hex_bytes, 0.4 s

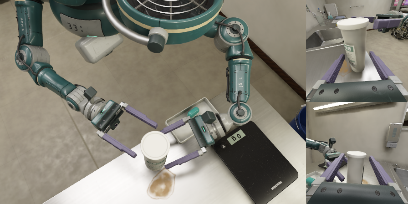R -25 560 172, 82 -15 -56, -57 0 -82, 80. L 30 643 163, -88 34 -34, -36 -1 93, 80. Camera 736, 0 90 44, 100 0 0

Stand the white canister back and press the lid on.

8827FC5A280080080000086E80058B800800800000
